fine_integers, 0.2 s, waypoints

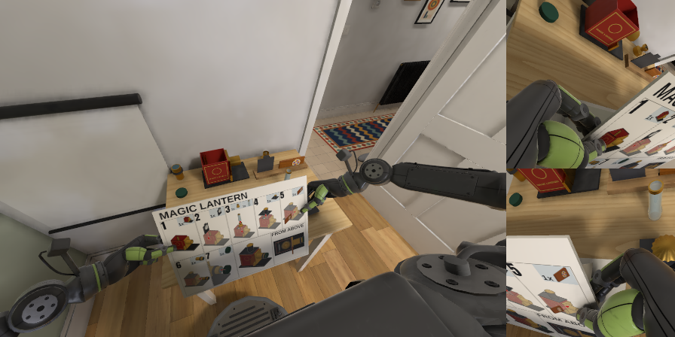R 328 -253 951, -31 77 -56, 87 -1 -50, 0, tips 16 38 125, 24 52 125, 8 52 126, -10 42 56, -22 41 51. L 335 135 949, -15 -97 -20, -87 3 49, 0, tips 16 -38 124, 25 -51 126, 9 -52 125, -10 -43 56, -22 -42 51. Base. Head -18 45. Camera 111 -12 1416, 66 -23 -72, -32 -95 1
32813,-25333,95087,-17307,-13258,-3171,0,1561,3776,12460,2363,5157,12530,763,5166,12588,-1005,4192,5645,-2173,4141,5138,33472,13518,94880,15031,-10251,6420,0,1634,-3777,12438,2483,-5128,12593,863,-5194,12504,-1009,-4253,5581,-2192,-4161,5117,0,0,0,-3215,7904

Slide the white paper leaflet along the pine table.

32819,-25330,95030,-17240,-13200,-3111,448,1561,3476,12460,2463,5657,12530,763,5566,12588,-959,4075,5764,-2087,4008,5265,33557,13503,94847,15080,-10297,6394,569,1634,-3377,12438,2583,-5828,12693,963,-5594,12504,-1057,-4208,5628,-2103,-4022,5239,-3,0,0,-3215,7904
